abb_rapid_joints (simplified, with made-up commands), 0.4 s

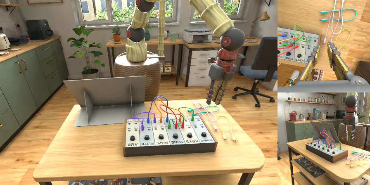R joints -32 32 25 73 1 55 18, 584 348 179, -9 -4 -100, -23 97 -1, 26. Torso joints 246. Base. Camera 1210 -8 576, -88 1 -48, 3 100 -4
MoveAbsJ [-31.7,32.2,25.0,72.7,1.2,55.3,17.9], v10, fine, tool0;
g_MoveTo 26.3;
Set_torso [245.6];
Set_base [0.0,0.0,0.0];

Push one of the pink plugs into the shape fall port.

MoveAbsJ [-34.9,37.5,28.1,70.9,0.0,43.7,38.3], v300, fine, tool0;
Set_base [0.0,0.1,0.0];
